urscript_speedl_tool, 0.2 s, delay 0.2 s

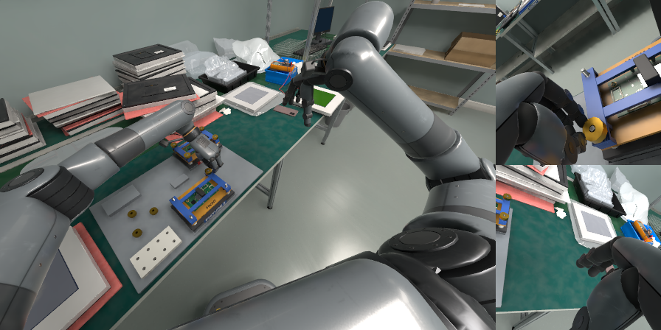R 145 266 440, 0 100 -1, -29 1 96, 96, tips 17 -13 122, 29 106 123, 6 107 125, -18 107 121. L -147 505 422, 2 100 3, -90 1 44, 0, tips 15 -44 119, 25 -65 125, 6 -56 121, -14 -43 56. Base. Camera 596, 0 76 65, 100 0 0

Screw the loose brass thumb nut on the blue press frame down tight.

speedl(in_tool([0.005, 0.001, 0.003, 0.00, 0.00, 0.00]), a=5) # right
rq_move(0) # right
set_thumb([0.000, 0.000, 0.000]) # right
set_index([0.000, 0.000, 0.000]) # right
set_middle([0.000, 0.000, 0.000]) # right
set_ring([0.000, 0.000, 0.000]) # right
speedl(in_tool([0.002, 0.000, -0.001, 0.00, 0.00, 0.00]), a=5) # left
rq_move(254) # left
set_thumb([-0.004, 0.023, 0.015]) # left
set_index([0.003, -0.008, 0.006]) # left
set_middle([0.000, -0.006, 0.007]) # left
set_ring([0.000, 0.000, 0.000]) # left
set_base([-0.003, 0.000, 0.00])
